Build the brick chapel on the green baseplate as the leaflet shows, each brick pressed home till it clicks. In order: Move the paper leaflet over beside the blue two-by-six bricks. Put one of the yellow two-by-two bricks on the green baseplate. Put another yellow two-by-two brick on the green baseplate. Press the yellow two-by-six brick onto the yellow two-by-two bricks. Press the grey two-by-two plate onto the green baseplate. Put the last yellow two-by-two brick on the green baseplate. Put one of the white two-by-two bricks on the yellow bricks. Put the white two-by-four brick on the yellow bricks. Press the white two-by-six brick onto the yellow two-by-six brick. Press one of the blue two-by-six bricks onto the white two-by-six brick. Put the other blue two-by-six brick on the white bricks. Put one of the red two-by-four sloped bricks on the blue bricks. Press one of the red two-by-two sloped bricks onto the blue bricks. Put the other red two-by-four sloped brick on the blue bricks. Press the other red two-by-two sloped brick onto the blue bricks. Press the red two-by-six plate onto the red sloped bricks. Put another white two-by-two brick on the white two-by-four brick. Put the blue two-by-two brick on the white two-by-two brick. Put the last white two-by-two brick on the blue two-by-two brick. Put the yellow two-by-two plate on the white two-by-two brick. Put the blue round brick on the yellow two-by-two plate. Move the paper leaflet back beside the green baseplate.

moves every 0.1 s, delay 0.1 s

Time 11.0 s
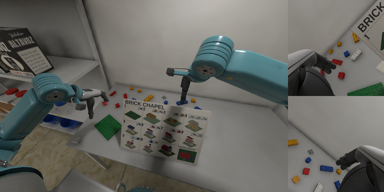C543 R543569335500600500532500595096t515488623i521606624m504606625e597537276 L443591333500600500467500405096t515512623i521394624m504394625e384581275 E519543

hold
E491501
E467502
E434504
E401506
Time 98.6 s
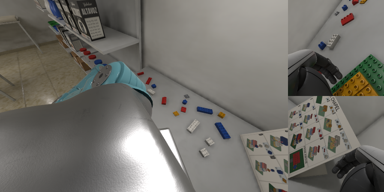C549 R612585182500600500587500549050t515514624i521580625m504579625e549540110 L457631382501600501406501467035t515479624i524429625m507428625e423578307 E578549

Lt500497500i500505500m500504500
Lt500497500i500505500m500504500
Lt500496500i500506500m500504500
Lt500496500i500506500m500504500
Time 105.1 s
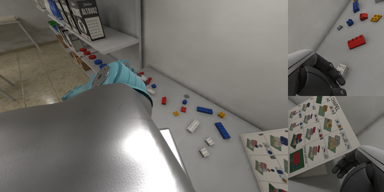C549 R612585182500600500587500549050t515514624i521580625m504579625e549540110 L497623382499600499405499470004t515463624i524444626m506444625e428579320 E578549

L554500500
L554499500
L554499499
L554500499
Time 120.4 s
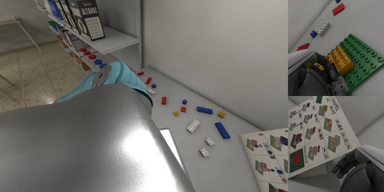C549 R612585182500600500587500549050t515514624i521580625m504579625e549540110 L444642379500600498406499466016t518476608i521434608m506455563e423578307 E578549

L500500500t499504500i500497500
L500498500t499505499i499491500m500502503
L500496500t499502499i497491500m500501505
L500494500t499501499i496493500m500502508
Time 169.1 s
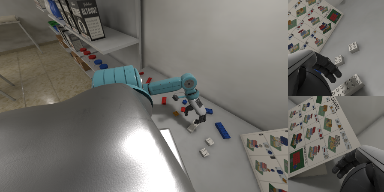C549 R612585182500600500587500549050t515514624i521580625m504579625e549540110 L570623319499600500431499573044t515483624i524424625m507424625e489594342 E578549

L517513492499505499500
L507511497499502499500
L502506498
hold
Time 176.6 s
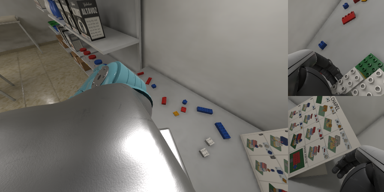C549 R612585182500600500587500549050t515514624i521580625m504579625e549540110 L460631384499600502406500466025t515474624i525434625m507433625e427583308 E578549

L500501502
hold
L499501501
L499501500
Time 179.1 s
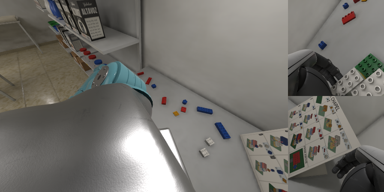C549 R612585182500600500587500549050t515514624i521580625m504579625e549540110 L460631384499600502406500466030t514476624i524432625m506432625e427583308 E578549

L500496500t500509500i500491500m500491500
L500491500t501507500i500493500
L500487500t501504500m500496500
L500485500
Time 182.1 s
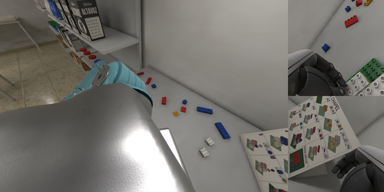C549 R612585182500600500587500549050t515514624i521580625m504579625e549540110 L460626384500600502406500466000t516459623i524448624m506446624e425581308 E578549

L499501500t500502501i500498501m500499501
L495504499499502500500t500501501i500499500m500499501
L492506498498503499500t500505502i501498501m500497502
L494504498m500498501
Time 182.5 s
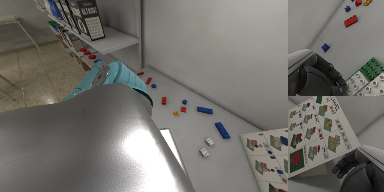C549 R612585182500600500587500549050t515514624i521580625m504579625e549540110 L459626384499600501406500467000t515459623i523446625m506446624e425581308 E578549

L498501499500501500500
L500500500
hold
hold
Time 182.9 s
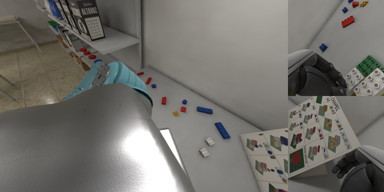C549 R612585182500600500587500549050t515514624i521580625m504579625e549540110 L457627383500600500405500469001t515461624i524445626m506444625e425581309 E578549

L500502500
L500504501
L499505501499500501500
L499506500
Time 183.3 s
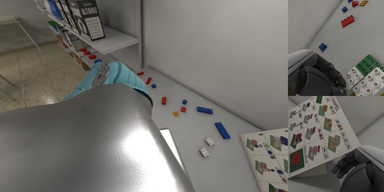C549 R612585182500600500587500549050t515514624i521580625m504579625e549540110 L457628383500600500405500469001t515461624i524445626m506445625e426581309 E578549

L498508500
L498510499i500499500
L497512499i500498500
L497514499i500497500
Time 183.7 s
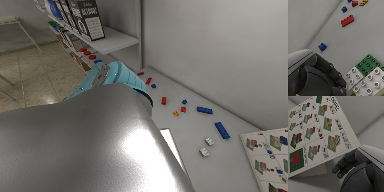C549 R612586182500600500587500549050t515514624i521580625m504579625e549540110 L457629384500600500405500469000t515461624i523447625m506446624e426581310 E578549

L496516499499499501500i501496501m501497503
L495518499
L495519498i501494502m501496504
L495520498
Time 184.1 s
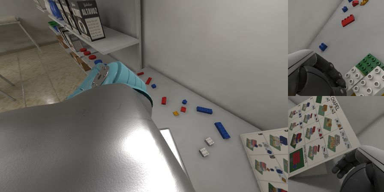C549 R612586182500600500587500549050t515514624i521580625m504579625e549540110 L457629384501600502405502469000t515462624i523448624m506447623e426582310 E578549

L495519498i501494503m501495505
Li501493503
Li502492503m501494506
Lt499500500
Li502491503m500493506
L495516498i502490503m500492506
L496513499
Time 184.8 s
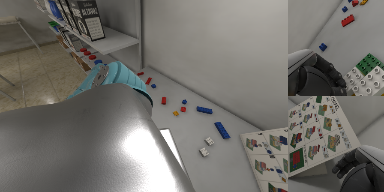C549 R612586182500600500587500549050t515514624i521580625m504579625e549540111 L457630384501600502405502469000t515462624i523448625m506447624e426582310 E578549

L497510499i502490502m500492505
L498507499
L498503500i502491502m501492505
L499500500
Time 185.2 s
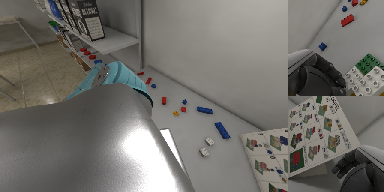C549 R612585182500600500587500549050t515514624i521580625m504579625e549540110 L457629384500600501405501469002t515462624i524444625m506445626e426581309 E578549

L501497500m501494503
L501495500i501497501m500496502
L501496500m500499500
L500498500i499506499m500504497
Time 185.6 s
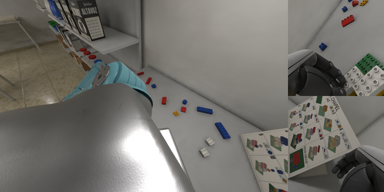C549 R612585182500600500587500549050t515514624i521580625m504579625e549540109 L457627383500600500405499468009t515462624i526437627m507439630e425581309 E578549

Lt501500500i498507498m500506496
hold
L500499500t500503500i499500499m499500498
L500494500t500508500i500493500m500493499
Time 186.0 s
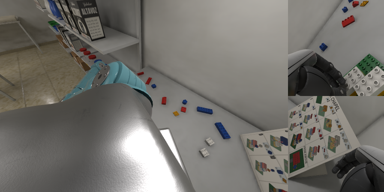C549 R612585182500600500587500549050t515514624i521580625m504579625e549539110 L457627383499600500405499468003t515462624i524444626m507444626e425580309 E578549

L502489499t500513500i500487500m500487500
L510483496t500517500i500484500m500483500
L520480491500501500500t500517500i500483500m500483500
L533483485500502500500i500489500m500489500e502504495
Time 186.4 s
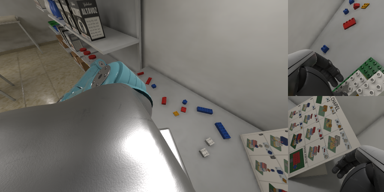C549 R612585182500600500587500549050t515514624i521580625m504579625e549540109 L459623382499600500405499468027t515474624i524432626m507432625e424579309 E578549

L544489480
L549494478500502499500
L550497477500502499500
L549499477500502500500
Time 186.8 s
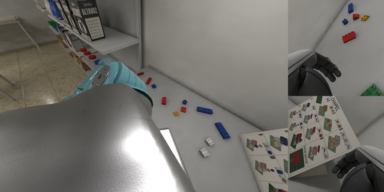C549 R612586182500600500587500549050t515514624i521580625m504579625e549540110 L476617375499600500404499471049t515485624i524421626m507421625e426582307 E578549

L549500477500502500500
L549500478500503499500
L550500477
L550500477500502499500
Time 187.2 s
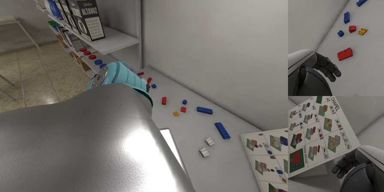C549 R612586182500600500587500549050t515514624i521580625m504579625e549540110 L497617365499600500403499474049t515485624i524421626m507421625e430586309 E578549

L549499477500502500500
L549499478499503500500
L549500478e529516521
L550500477500502499500e533517519
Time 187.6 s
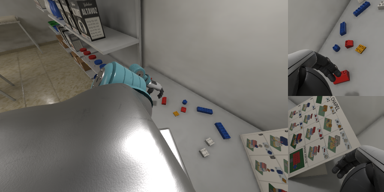C549 R612586182500600500587500549050t515514624i521580625m504579625e549540110 L518617356499600500403499477049t515485624i524421626m507421625e438591316 E578549

L550499477501502499500e536515520
L549499477500503499500e539513521
L549499478e542512519
L549500478500502500500e545510516
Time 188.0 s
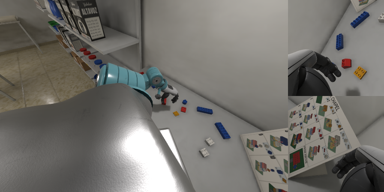C549 R612585182500600500587500549050t515514624i521580625m504579625e549540110 L539617346500600500402500480049t515485624i524421626m507421625e453597325 E578549

L549500477500502500500e548509512
L550499477500503499500e550509507
L550499477
L549500477500502499500
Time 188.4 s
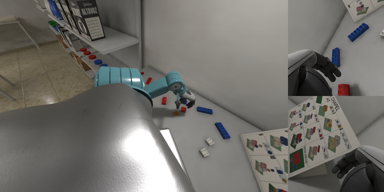C549 R612585182500600500587500549050t515514624i521580625m504579625e549540110 L561617336499600500401499483049t515485624i524421626m507421625e474601331 E578549

L549500477500502499500
L549499477500503499500
L549500476
L549501477500502499500
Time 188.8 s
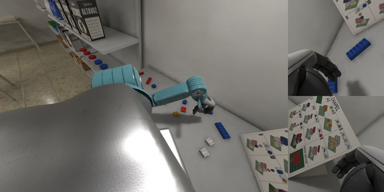C549 R612585182500600500587500549050t515514624i521580625m504579625e549540110 L582617327500600500401500486049t515485624i524421626m507421625e495603330 E578549

L550502477500502499500
L550504477500503499500
L547508478
L540514481499502499500
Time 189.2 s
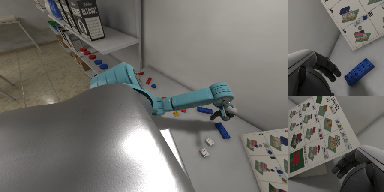C549 R612585182500600500587500549050t515514624i521580625m504579625e549540110 L603618317499600501401500489049t515485624i524421626m507421625e515600323 E578549

L531519485
L518520491
L508517496
L502511499
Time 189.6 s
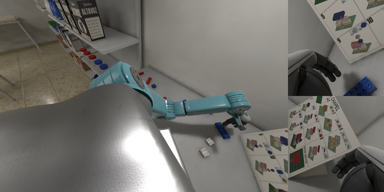C549 R612585182500600500587500549050t515514624i521580625m504579625e549540110 L617624311500600500400500491049t515485624i524421626m507421625e524598317 E578549

hold
hold
hold
L499506501500501500500
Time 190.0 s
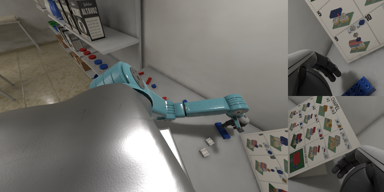C549 R612585182500600500587500549050t515514624i521580625m504579625e549540110 L617627311500600500400500491049t515485624i524421626m507421625e524598316 E578549

L499512501
L500518501
L500521501
L500522500
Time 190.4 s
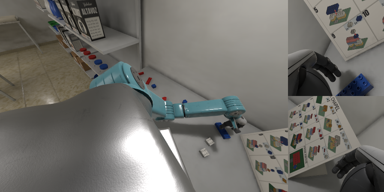C549 R612585182500600500587500549050t515514624i521580625m504579625e549540110 L617631311500600500400500492049t515485624i524421626m507421625e523599316 E578549

L500518500
L500511500
L500506500
hold
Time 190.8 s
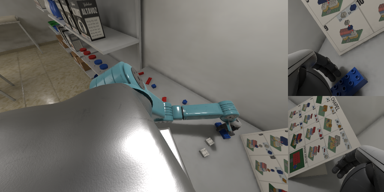C549 R612585182500600500587500549050t515514624i521580625m504579625e549540110 L617639311500600500400500492049t515485624i524421626m507421625e522600315 E578549

hold
hold
Lt500494500i500506500m500506500
Lt500488500i500511500m500511500
Lt500488500i500512500m500512500
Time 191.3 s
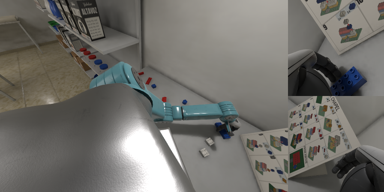C549 R612585182500600500587500549050t515514624i521580625m504579625e549540110 L617639311500600500400500492039t515481625i524426626m507426625e522600315 E578549

Li500505500m500507500
Lt501492498i499505499m500504499
Lt502479494i499510497m499509496
Lt503468487i498517494m499515493
